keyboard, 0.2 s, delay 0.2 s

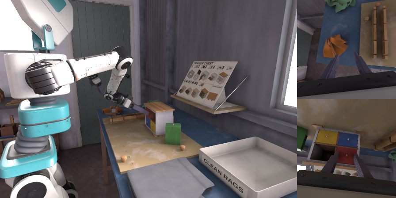R -22 323 1057, 80 53 30, -35 0 94, 55. L -350 266 1307, 30 88 36, 54 15 -83, 55. Base. Camera 448, 0 22 98, 100 0 0

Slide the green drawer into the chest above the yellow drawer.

R> a9 r4 s10 i2 e2 j1 L> d24 r2 s23 k5 q6 l1 z40
